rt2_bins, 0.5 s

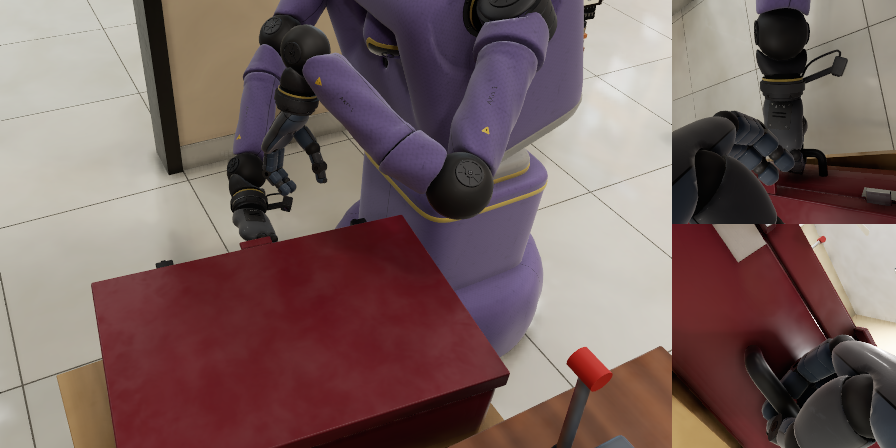R 593 252 50, 33 55 -77, 8 80 60, 0, tips 17 37 103, 26 45 104, 7 45 104. L 516 249 229, -13 61 -78, -58 59 56, 50, tips 16 -8 106, 26 -73 106, 7 -73 106. Camera 879 1000 875, -37 -65 -66, -89 46 5

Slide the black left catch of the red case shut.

0 128 128 128 128 128 128 255 128 128 128 128 128 128 128 128 128 62 135 106 150 160 85 100 128 128 128 128 128 128 128 128 128
